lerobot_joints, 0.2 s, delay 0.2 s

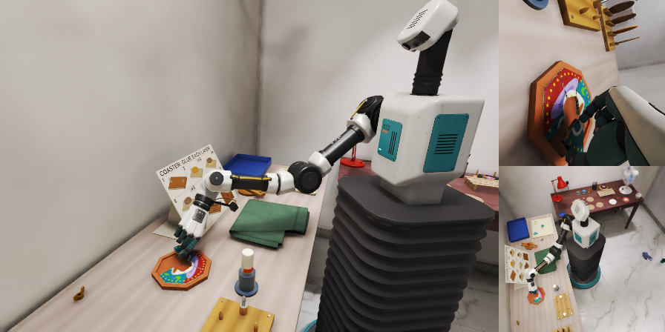R joints 47 -9 52 29 -66 -97, 675 -49 44, 50 -3 -87, 6 100 0, 26, tips 14 18 124, 15 74 125, 6 44 64, -10 42 58, -21 41 52. Torso joints 352. Base. Camera 587 684 588, -14 -93 -34, -99 14 4
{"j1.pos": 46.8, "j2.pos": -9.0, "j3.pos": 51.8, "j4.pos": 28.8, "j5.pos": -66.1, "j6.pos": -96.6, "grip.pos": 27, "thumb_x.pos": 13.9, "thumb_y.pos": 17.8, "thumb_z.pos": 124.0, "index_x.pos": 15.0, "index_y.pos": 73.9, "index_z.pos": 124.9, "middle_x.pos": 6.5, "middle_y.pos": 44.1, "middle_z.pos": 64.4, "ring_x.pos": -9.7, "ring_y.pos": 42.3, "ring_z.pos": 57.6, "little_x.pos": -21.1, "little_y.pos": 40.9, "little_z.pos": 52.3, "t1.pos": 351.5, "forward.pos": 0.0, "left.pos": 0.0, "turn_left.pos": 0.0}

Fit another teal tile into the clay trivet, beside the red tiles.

{"j1.pos": 46.9, "j2.pos": -8.8, "j3.pos": 49.9, "j4.pos": 29.5, "j5.pos": -64.6, "j6.pos": -97.6, "grip.pos": 12, "thumb_x.pos": 15.0, "thumb_y.pos": 24.7, "thumb_z.pos": 123.0, "index_x.pos": 15.8, "index_y.pos": 66.9, "index_z.pos": 123.9, "middle_x.pos": 6.5, "middle_y.pos": 44.1, "middle_z.pos": 64.3, "ring_x.pos": -9.8, "ring_y.pos": 42.5, "ring_z.pos": 57.5, "little_x.pos": -20.7, "little_y.pos": 40.8, "little_z.pos": 52.2, "t1.pos": 351.5, "forward.pos": 0.0, "left.pos": 0.0, "turn_left.pos": 0.0}
